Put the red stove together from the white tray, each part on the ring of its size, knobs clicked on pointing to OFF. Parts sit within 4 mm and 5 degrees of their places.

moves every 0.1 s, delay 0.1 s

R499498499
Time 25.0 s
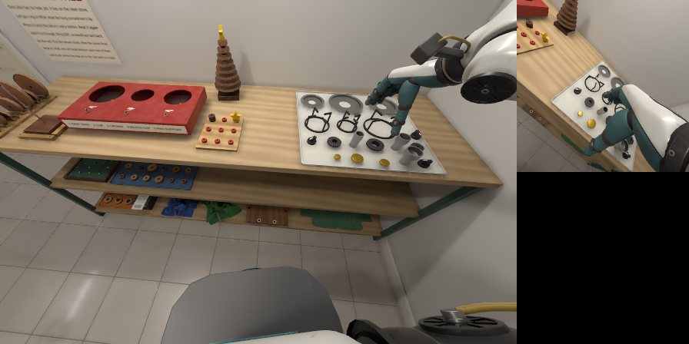C554 R579568339500600500489500599096t515488623i521606624m504606625r487607622l472604602e616508242 E494547

Rm500498500
Ri498500500m500481499r500489501l500498501
Ri496500500m500456485r500458494l502476507
Ri495500500m502446462r502437467l506446496
Rm502460457r503451448l507440468
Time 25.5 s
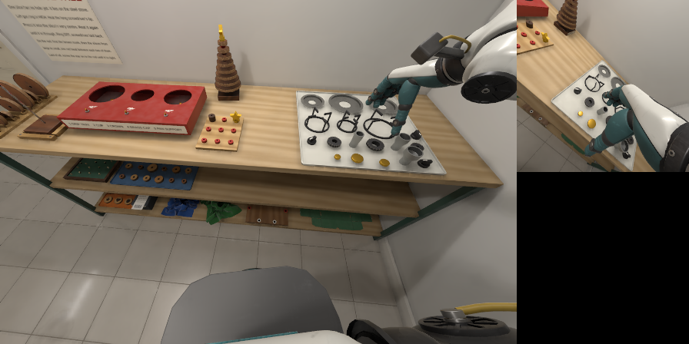C554 R579568339500600500489500599091t515488623i519605624m504582622r487589622l472597606e616508242 E494547

Ri498500500m502484470l505463455
Rl501490466
Rm500499494l500500486
Rm500500496r500500495l500501494
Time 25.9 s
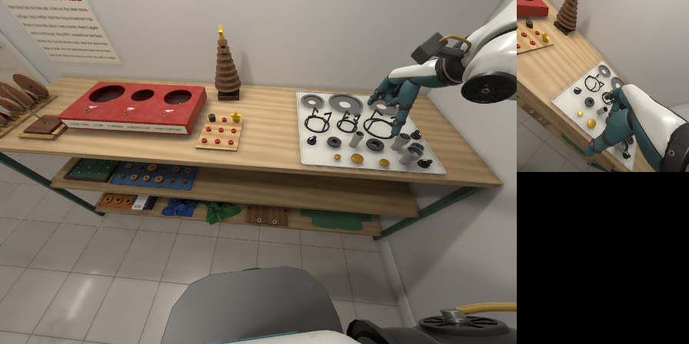C554 R579568339500600500489500599072t515488623i516605624m506544580r490540572l479538570e616508242 E494547

R498495499m500500497
R498487498r500500498e500491498
R499477498501500500500r500500499e498478497
R499469498e496467497
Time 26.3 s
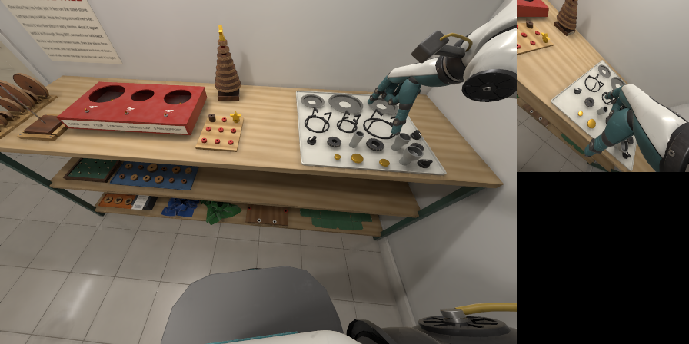C554 R579568339500600500489500599072t515488623i515606624m506544575r490540567l479539560e615506241 E494547

R499468499e492462498
R499472500e492464500
R499476501e494469501
R498482501e499476502
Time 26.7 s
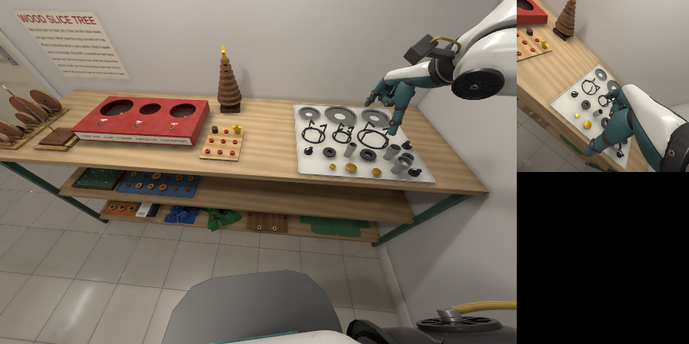C552 R579567344500600501489499599072t515488623i515606624m506544575r490540566l479539560e611503245 E494547

Re502485504
R499496500500500500500e504495503
hold
hold
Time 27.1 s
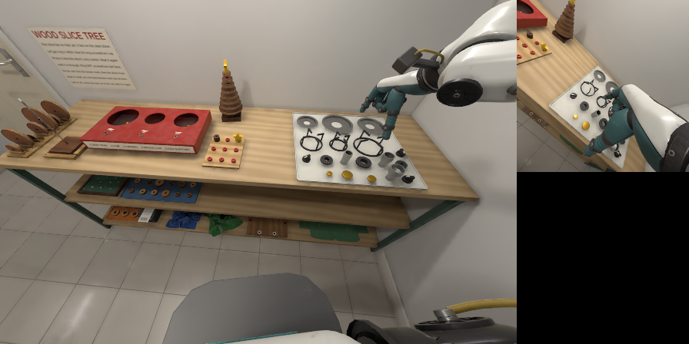C550 R578570347500600500489500599072t515488623i515606624m506544575r490540566l479539560e610503249 E494547

hold
hold
E495499
E474495
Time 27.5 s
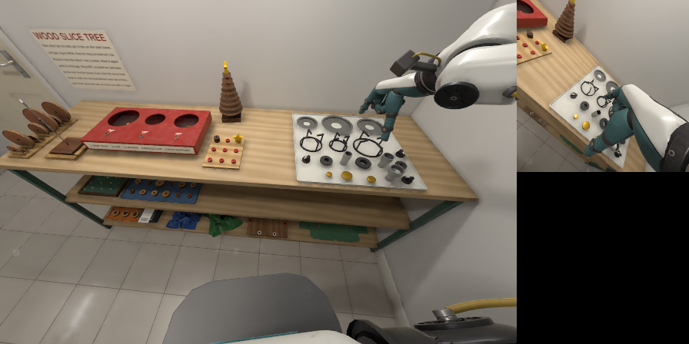C550 R578571347500600500489500599072t515488623i515606624m506544575r490540566l479539560e610503249 E494547

E442490
E413485
E399483
E407484
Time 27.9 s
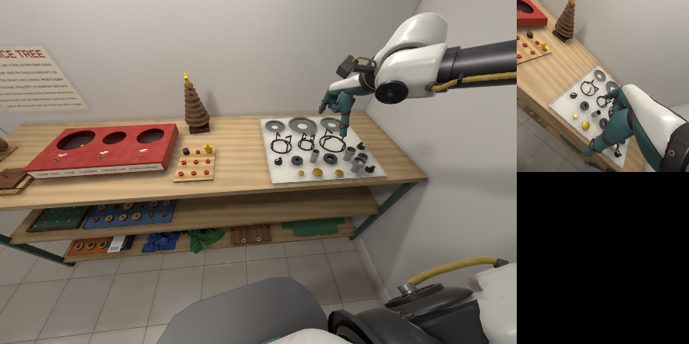C548 R548572361500600500466500594072t515488623i515606624m506544575r490540566l479539560e602504273 E481544

E435489
hold
hold
hold
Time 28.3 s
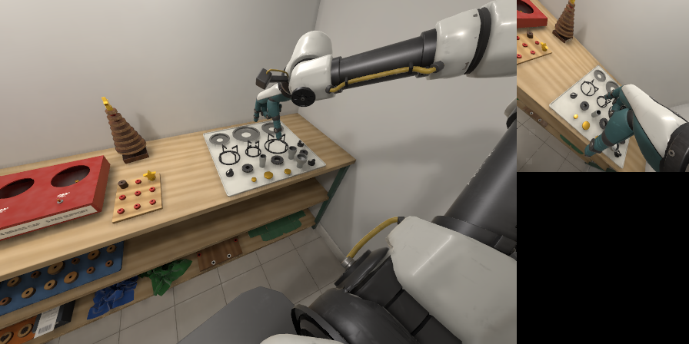C545 R510573368500600500442500581072t515488623i515606624m506544575r490540566l479539560e586505298 E465541

hold
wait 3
R500497500
R502495503501501500500
R506491509503503500500
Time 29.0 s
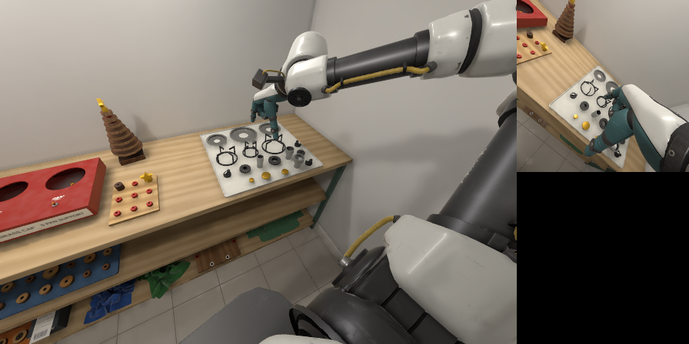C545 R509573368500600500441500581072t515488623i515606624m506544575r490540566l479539560e586505298 E464541

R511486515505504501500
R516481521506506502500
R523477526507508502500
R529474531508511502500
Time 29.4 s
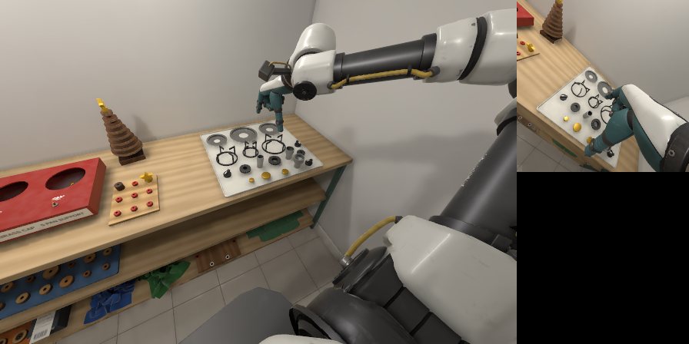C545 R514568375498600506446494584072t515488623i515606624m506544575r490540566l479539560e589509299 E464541

R536471535509513503500
R544471537509516503500
R552473537509518504500
R560476537508521504500
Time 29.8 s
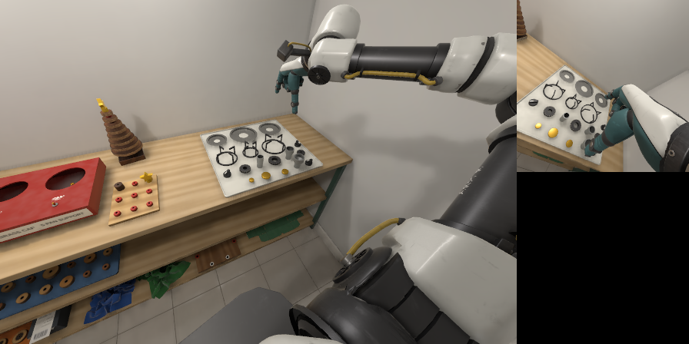C545 R528558389496598517463482591072t515488623i515606624m506544575r490540566l479539560e596518300 E464541

R566482536507523505500
R572489533505526505500
R574499529503527506500
R574509524500529506500
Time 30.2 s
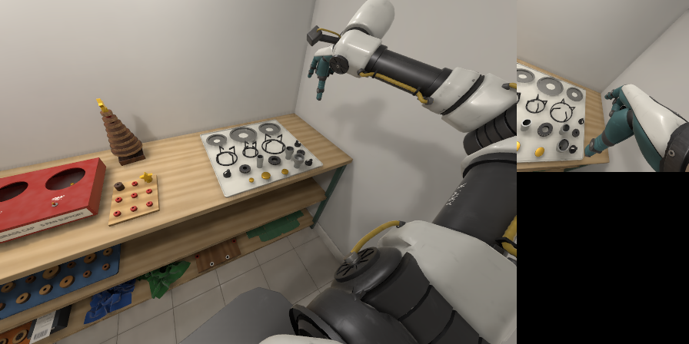C545 R554552403496596526493473596072t515488623i515606624m506544575r490540566l479539560e602535302 E464541

R571520520497529507500
R565530516496530508500
R558539513495530508500e485551518
R548548511494529508500e480549518
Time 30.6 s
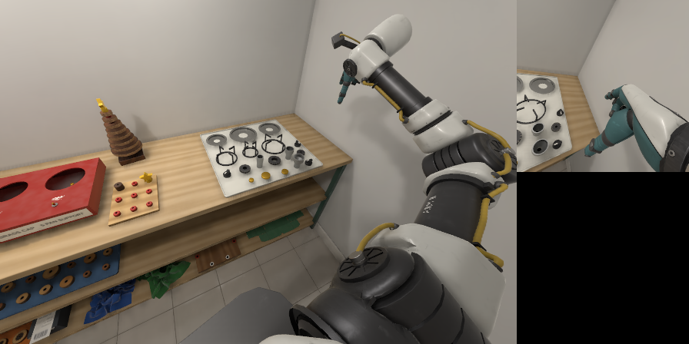C545 R580560411495597524532478592072t515488623i515606624m506544575r490540566l479539560e601555308 E464541

R540553509494528508500e477543516
R530558506493527508500e472544517
R520559502492526506500
R511558498491524504500
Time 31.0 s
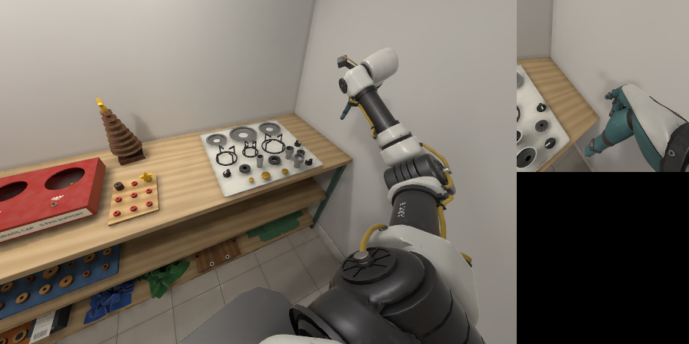C545 R594578414492598519561490578072t515488623i515606624m506544575r490540566l479539560e593572314 E464541

R503556495491521503500
R497552494491518502500
R492546492491516501500
R488540492491514500500
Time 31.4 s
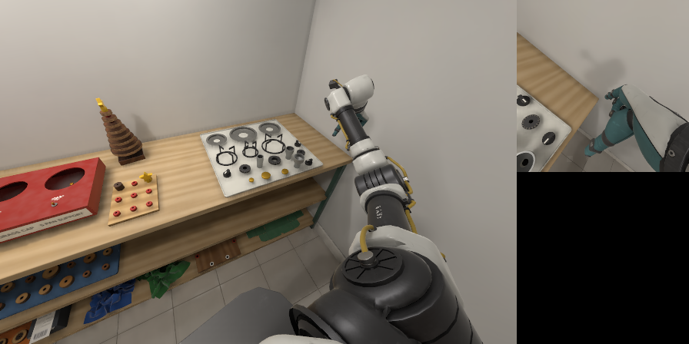C545 R596600413490599510581502559072t515488623i515606624m506544575r490540566l479539560e582584319 E464541

R486533492492511499500
R487527492493509499500
R488521492494507499500
R491513494496505499500
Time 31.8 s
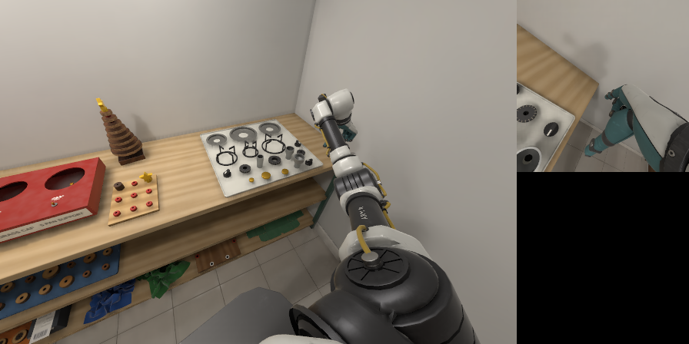C545 R591616410492600499590508543072t515488623i515606624m506544575r490540566l479539560e571591322 E464541

R494507495
R497502497499501500500
hold
hold
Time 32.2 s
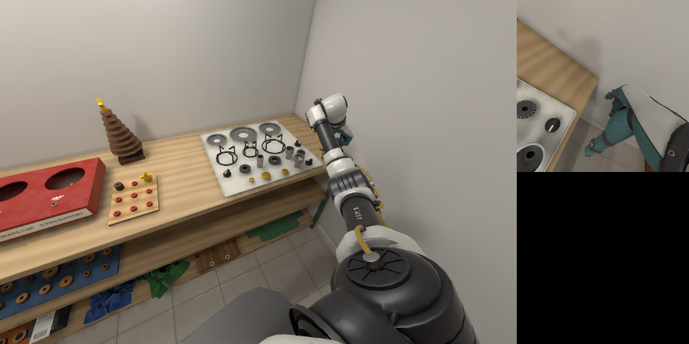C545 R589619409492600496591509540072t515488623i515606624m506544575r490540566l479539560e567593323 E464541

R500498498
hold
R500500498t500508502i500493502
R500504497t500512501i500489501
R500510497t500512501i500487501
R500516496t500510498i500488495
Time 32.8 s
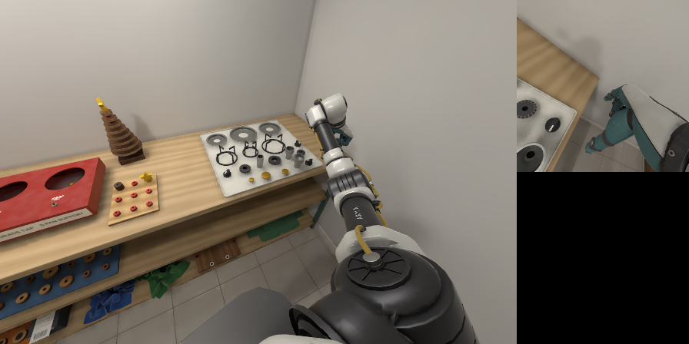C545 R589619410492600496591509540066t515492624i515601625m506544575r490540566l479539560e567593323 E464541

R499517497t500509493i500488487
R499510497t500512485i500488483
Rt501510485i501490488
R500498498t501511489i501490495
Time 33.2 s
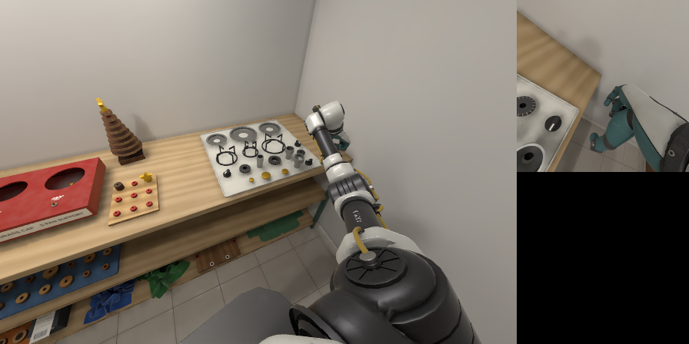C545 R589626409492600496591509540037t516510617i516580613m506544575r490540566l479539560e568595321 E464541

Rt500506497i500501500
Rt500511497i501492497m500500498r500501498l500500498
Rt501504499i501496499m500500499r500501500l501500500
Rt501502499 B500499501
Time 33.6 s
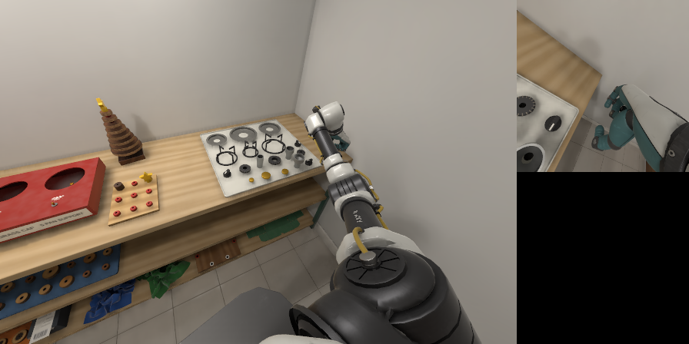C545 R589626409492600496591509540022t516521607i516573608m506544574r490540566l478539559e568595321 E464541

Ri500500501m500500501r500500501l500500501 B500496503
Rt500501500 B499491507
Rt500510497i501489496m500500499r500500498l500500498 B498486511
Rt500501500i500499500m500499500r499500500l501500500 B498482514
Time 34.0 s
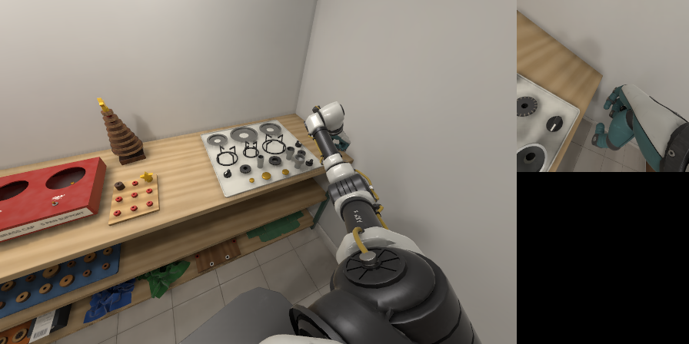C545 R590626409492600496591509540018t517524606i517569607m506544574r490541566l479539560e569595322 E464541

Ri500502501m500500501 B498478517
Rm500500501r500500501l500500501 B498474520
B498470524
B498467527
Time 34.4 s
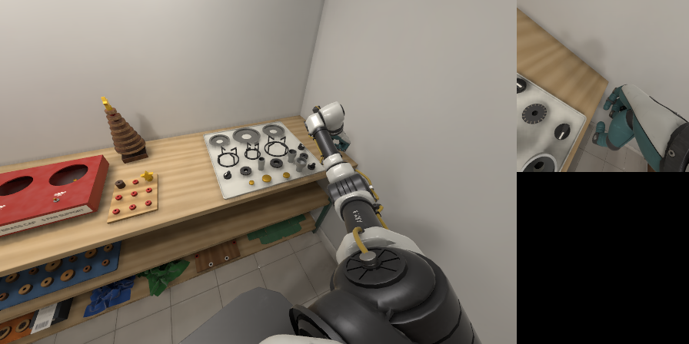C545 R590626409492600496591509540015t517526606i517568607m506543574r490540566l479539560e568595323 E464541

B497463529
B497460531
B497457533
B497455535
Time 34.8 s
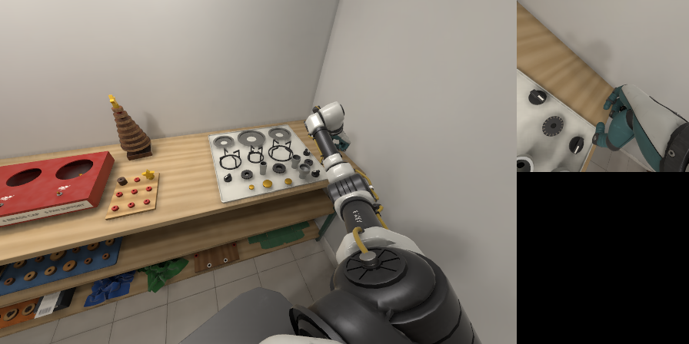C545 R590626409492600496591509540016t517525606i517568607m506543574r490540566l479539560e568595321 E464541

B496453537
B496451539
B497450540
B497448541
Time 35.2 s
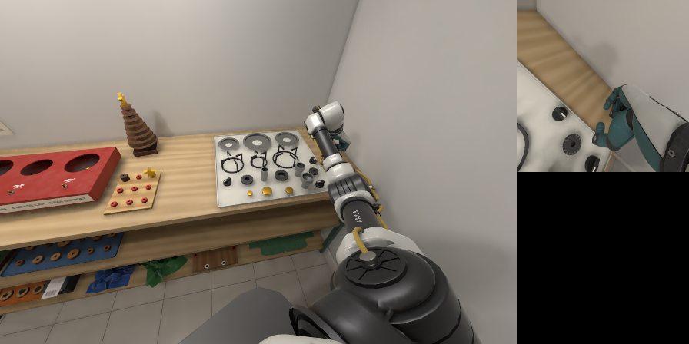C545 R589626409492600496591509540016t517525606i517568607m506543574r490540566l479539560e568595321 E464541

B497448541
B496448541
B496447542
B496449541
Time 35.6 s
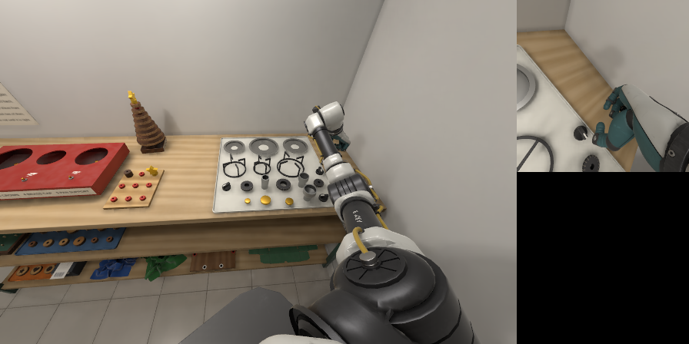C545 R589626409492600496591509540016t517525606i517568607m506543574r490540566l479539560e568595321 E464541

B497450540
B497451538
B497453537
B497455535
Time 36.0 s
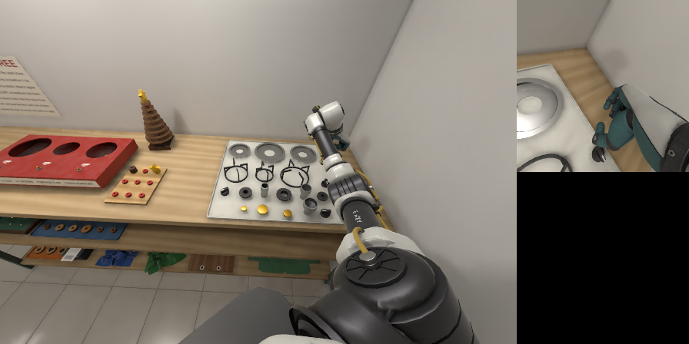C545 R589626409492600496591509540016t517525606i517568607m506543574r490540566l479539560e567595321 E464541

B497457534
B497460531
B497463529
B497466527
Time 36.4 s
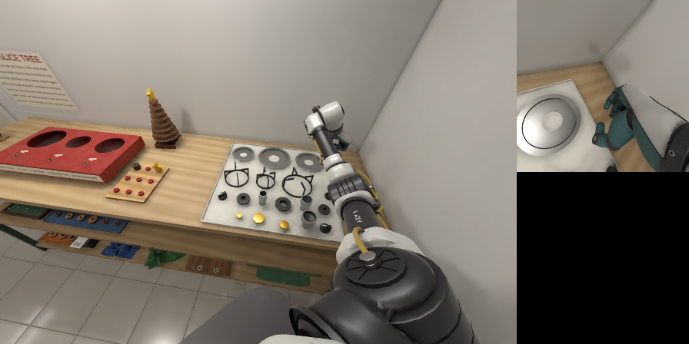C545 R589626409492600496591509540016t517525606i517568607m506543574r490540566l479539560e568595322 E464541

B498470524
B498474521
B498478517
B498482514
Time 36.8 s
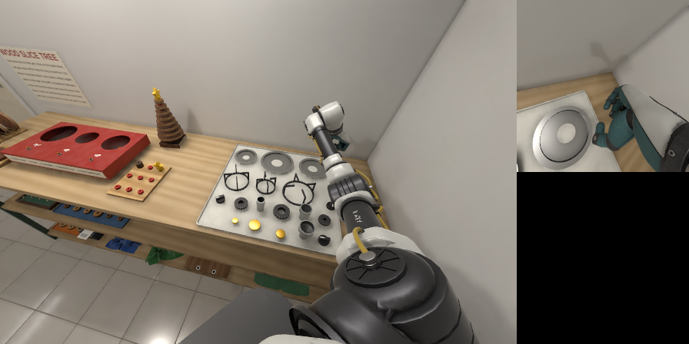C545 R589626409492600496591509540016t517525606i517568607m506543574r490540566l479539560e567595321 E464541

B499486511
B499491508
B499496504
hold
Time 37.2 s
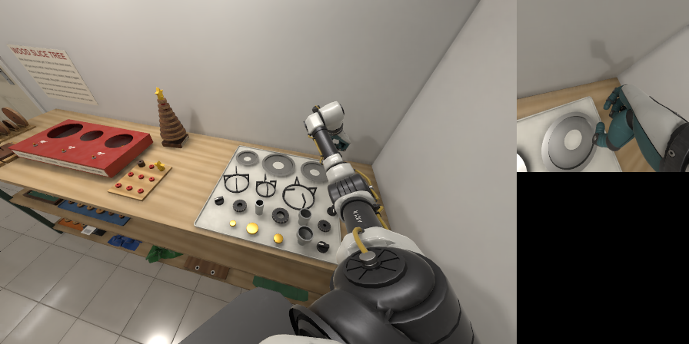C545 R589626409492600496591509540016t517525606i517568607m506543574r490540566l479539560e567595321 E464541

hold
hold
hold
hold
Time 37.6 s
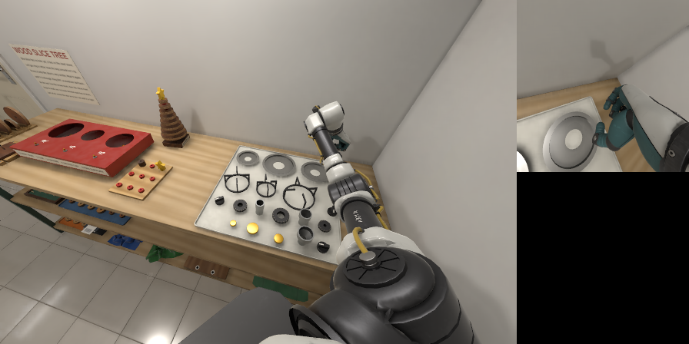C545 R589626409492600496591509540016t517525606i517568607m506543574r490540566l479539560e568595321 E464541

hold
hold
R500500498
R503516498
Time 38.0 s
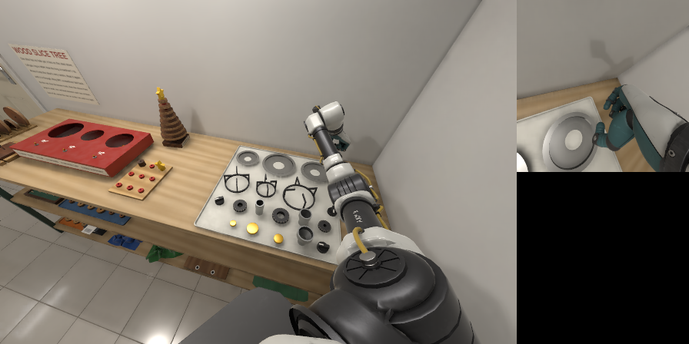C545 R589626409492600496591509540016t517525606i517568607m506543574r490540566l479539560e568595321 E464541

R507534498
R509550498
R509553499501501500500
R506549499
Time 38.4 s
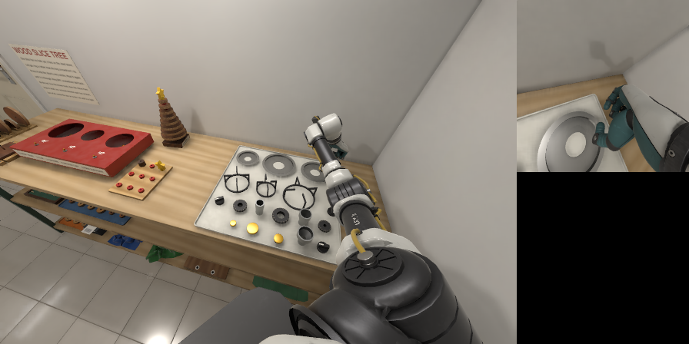C545 R592640409492600496591509540016t517525606i517568607m506543574r490540566l479539560e567598320 E464541

R503539498
R500526498
R500517497
R499508498
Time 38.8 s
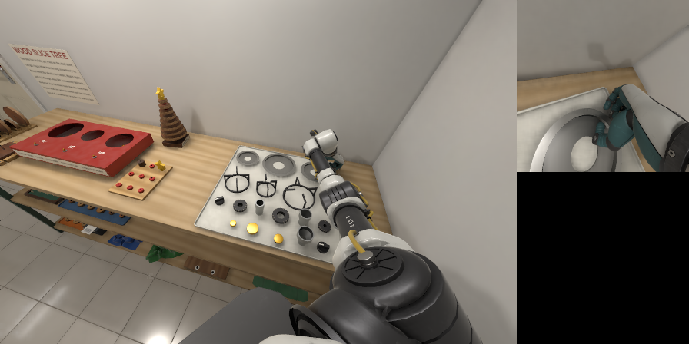C545 R593654409492600497591509539016t517525606i517568608m506543574r490540566l479539560e563601319 E464541

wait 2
Ri499501501
hold
Rt500505500i500496501
hold
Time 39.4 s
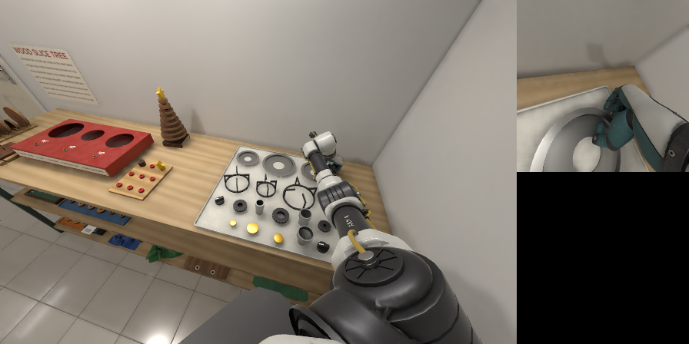C545 R593656410492600497592508539016t517525606i517568607m506543574r490540566l479539560e562601320 E464541

Ri500495500
Ri501495500
Rt500502500i500495500
Rt500497500i501495500
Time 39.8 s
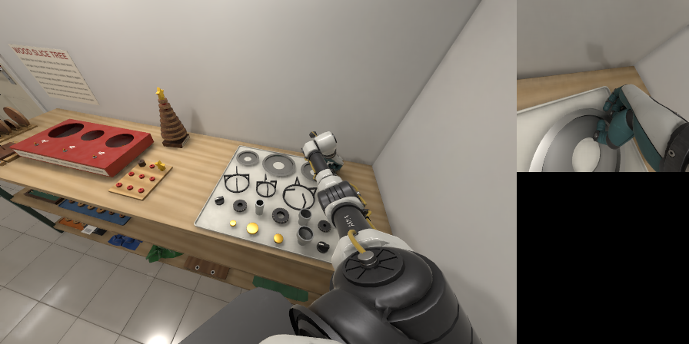C545 R593656410492600497592508539009t517530606i518565608m506543574r490540566l479539560e562601320 E464541

Ri501495500
Ri501495500
R499499497i500495500
Ri500495500
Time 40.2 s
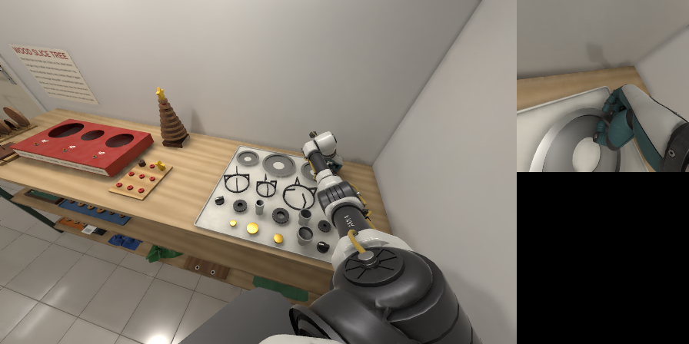C545 R593656410492600497592508539009t517528606i518560608m506543574r490540566l479539560e562601320 E464541

Ri500495500
Rt501504499i501497498
Rt501513495i502490493m500500497r500500498l500500498
Rt502520491i504484488r500500497l501500497
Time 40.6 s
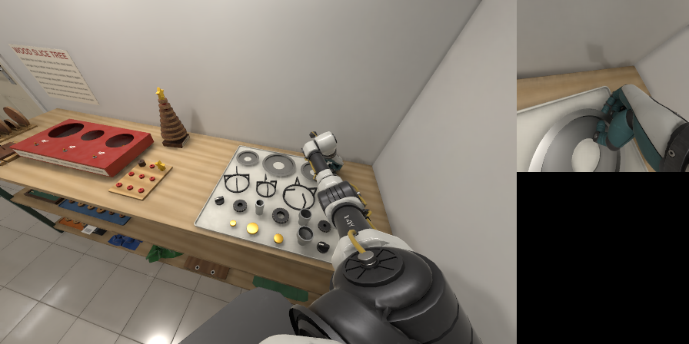C545 R593656409492600497592509539005t518530606i519555607m506543574r490540566l479539560e562601320 E464541

Rt502519490i504483488m500500497r500500497
Rt502519491i504481487m500500497r500500497l501501497
Rt502516493i504482488m500500497r500500497
Rt502516492i504481486m500500497r500500497l500500498
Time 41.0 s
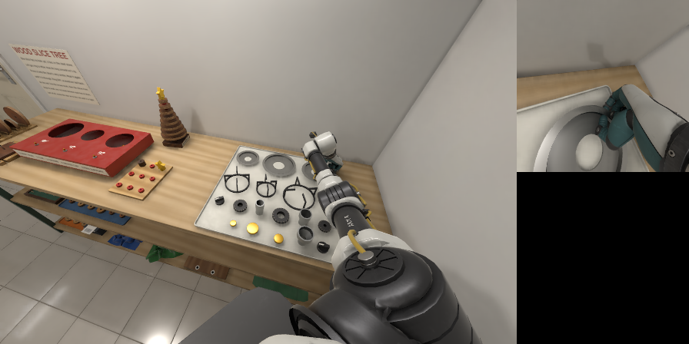C545 R593656409492600497592509539000t518538603i519552607m506543570r490540562l479540556e562601320 E464541

Rt503517491i505480485m500500497r500500497l500500498
Rt503518490i505479483m500500497l500500498
R500493498m500500497r500501497l500501498
R500482498
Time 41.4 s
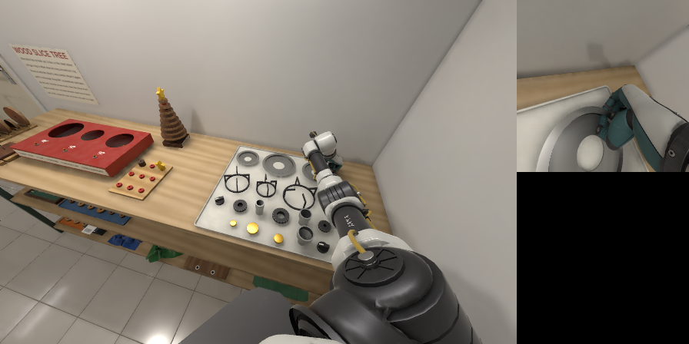C545 R593656409492600497592509539000t518538604i519551608m506543566r490540559l479540554e562601320 E464541

R500466498m500501498l500501498
R500450498r499501499
R499439498500498500500
R497433498500496500500
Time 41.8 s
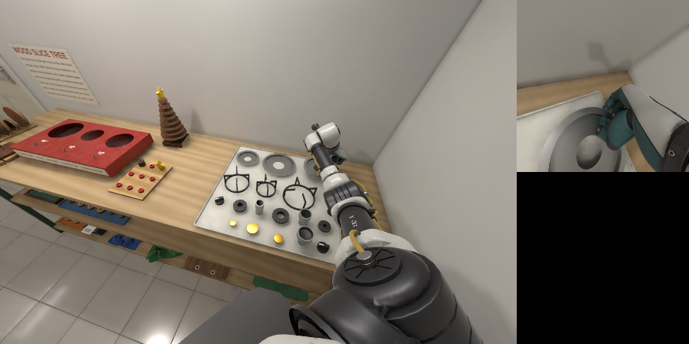C545 R593643409492600497592508539000t518538604i519551608m506544563r490542557l478541551e566600319 E464541

R488440496500491500500m500501499r500501499l500501500
R473452492500486500500
R461469489499481500500
R455483488499479501500
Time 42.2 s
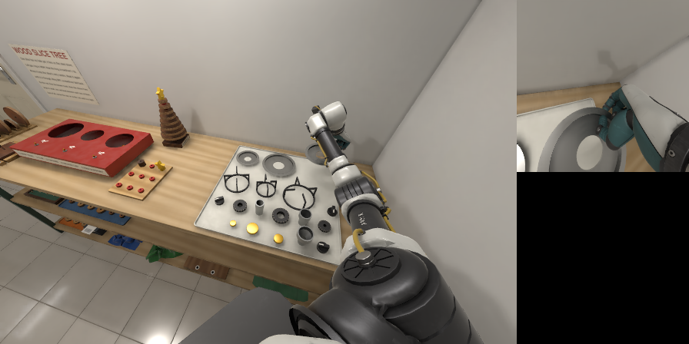C545 R587623408493600496586508551000t518538604i519551608m506545562r490542556l478542551e572596319 E464541

R454492489499478501500
R453497489500478501500
R452499489500478501500
R450499488500478501500
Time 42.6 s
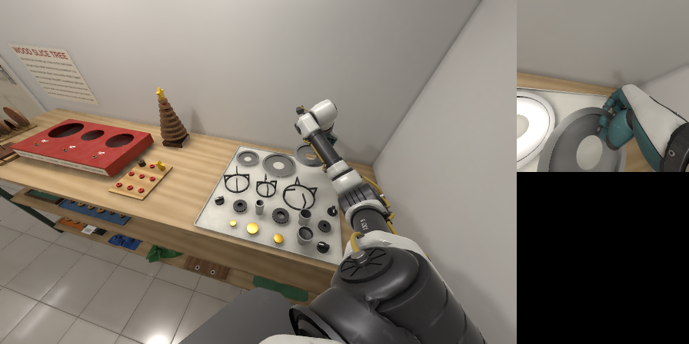C545 R570620404495600494568508573000t518538604i519551608m506545562r490542556l478542551e575599315 E464541

R450498488500480501500
R450498488500483500500
R459498491499488500500
R476498494
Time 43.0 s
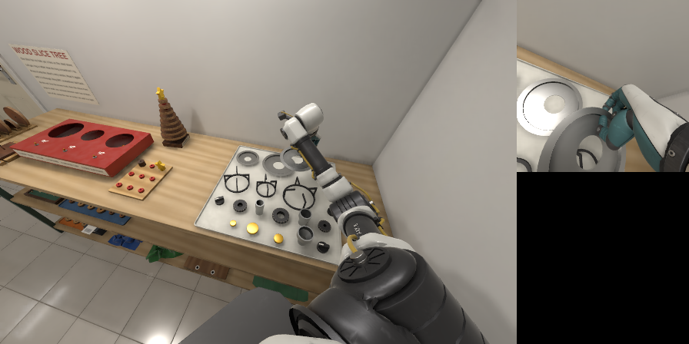C545 R554621400496600493550508586000t518538604i519551608m506545562r490542556l478542551e571605313 E464541

R493497498500498501500
hold
hold
hold
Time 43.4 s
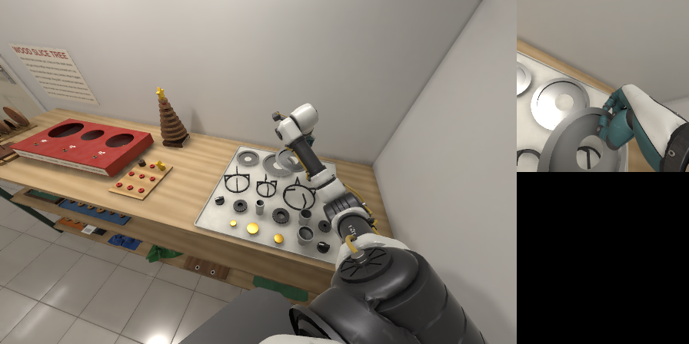C545 R548620399496600493545508589000t518538604i519551608m506545562r490542556l478542551e567607314 E464541

Rt503518489i506479481 B502502501
B506505503
B512508505
R497498499 B517512506
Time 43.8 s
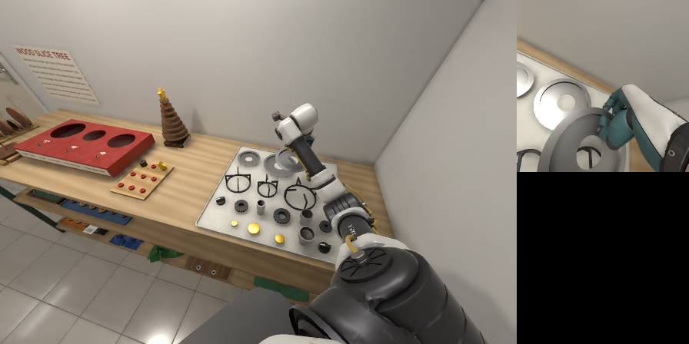C545 R547620399496600493545508589000t518538604i519551608m506545562r490542556l478542551e567607314 E464541

B521515508
B525519510
B529522512
B534525514
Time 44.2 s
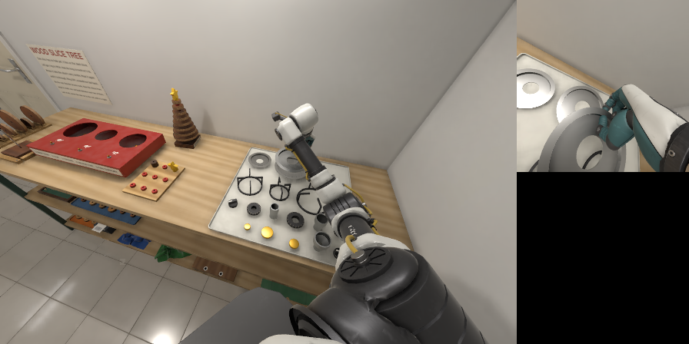C545 R547621399496600493545508589000t518538604i519551608m506545562r490542556l478542551e568607313 E464541

B537527515
B540530516
B543532517
B546535519
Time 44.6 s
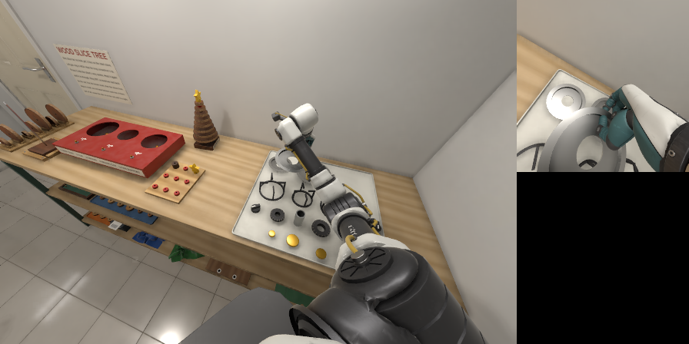C545 R548621399496600493545509589000t518538604i519551608m506545562r490542556l478542551e570607312 E464541

B548537520
B550538521
B552539522
B553540522
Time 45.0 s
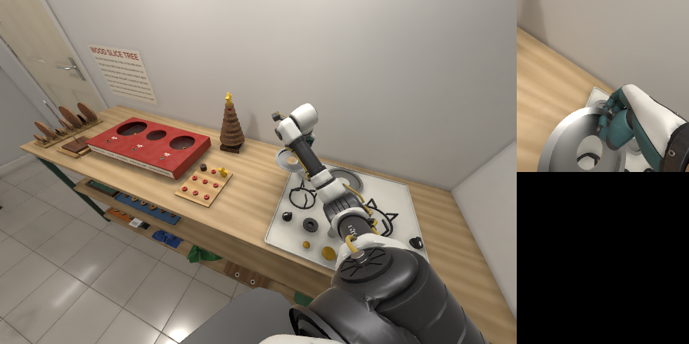C545 R548621399496600493545508589000t518538604i519551608m506545562r490542556l478542551e567607314 E464541

B554541522
B554541522
B554541522
B553540522
